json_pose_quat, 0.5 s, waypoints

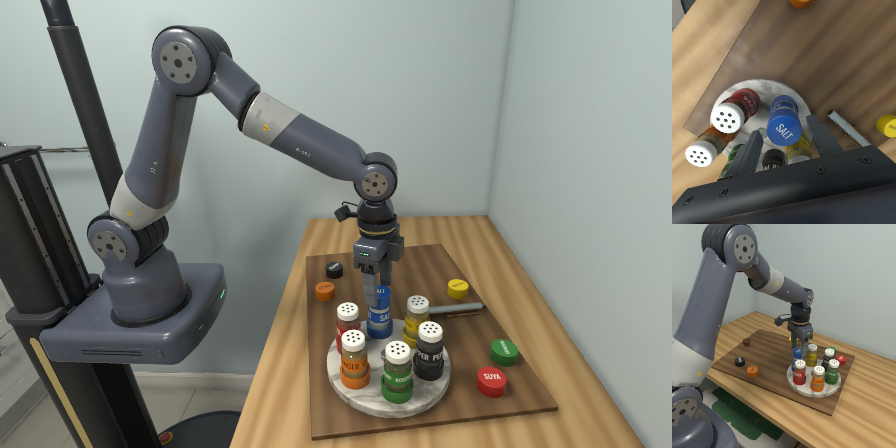R 549 -26 132, 1 -1 -100, 38 93 0, 61. Base. Camera 550 -625 556, -11 90 -43, 99 9 -6
{"arm": {"position": [0.549, -0.026, 0.132], "rotation": [0.005, 0.193, 0.981, -0.002], "gripper": 0.061}, "base": [0.000, 0.000, 0.000]}

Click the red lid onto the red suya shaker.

{"arm": {"position": [0.604, -0.060, 0.160], "rotation": [0.005, 0.193, 0.981, -0.001]}}
